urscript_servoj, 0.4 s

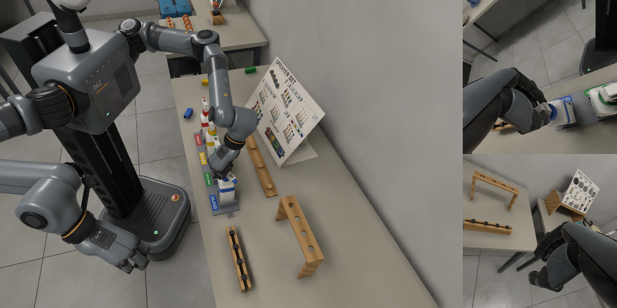R joints 100 129 -99 127 92 -52 20, 470 -470 1084, 0 0 -100, 100 0 0, 28, tips 16 24 123, 26 69 124, 6 69 124, -13 40 66. L joints 91 24 -78 72 115 -77 -68, 554 -86 963, 15 18 -97, 62 75 24, 13, tips 17 -31 123, 25 -61 124, 6 -60 124, -13 -42 57. Torso joints 645. Base. Camera 763 -617 1720, -21 61 -76, 94 33 0
servoj([1.7377, 2.2501, -1.7364, 2.2127, 1.5988, -0.9012, 0.3446]) # right
rq_move(180) # right
set_thumb([0.016, 0.024, 0.123]) # right
set_index([0.026, 0.069, 0.124]) # right
set_middle([0.006, 0.069, 0.124]) # right
set_ring([-0.013, 0.040, 0.066]) # right
servoj([1.5841, 0.4164, -1.3584, 1.2527, 2.0137, -1.3363, -1.1781]) # left
rq_move(220) # left
set_thumb([0.017, -0.031, 0.123]) # left
set_index([0.025, -0.061, 0.124]) # left
set_middle([0.006, -0.060, 0.124]) # left
set_ring([-0.013, -0.042, 0.057]) # left
set_torso([0.645])
set_base([0.000, 0.000, 0.0000])

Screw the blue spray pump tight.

servoj([1.7379, 2.2513, -1.7363, 2.2133, 1.5993, -0.9014, 0.3439]) # right
set_thumb([0.016, 0.025, 0.123]) # right
set_index([0.025, 0.069, 0.124]) # right
servoj([1.6026, 0.4207, -1.3478, 1.2528, 2.0203, -1.3557, -1.1496]) # left
rq_move(210) # left
set_thumb([0.017, -0.029, 0.124]) # left
set_index([0.025, -0.064, 0.125]) # left
set_middle([0.006, -0.063, 0.125]) # left
set_ring([-0.013, -0.041, 0.057]) # left
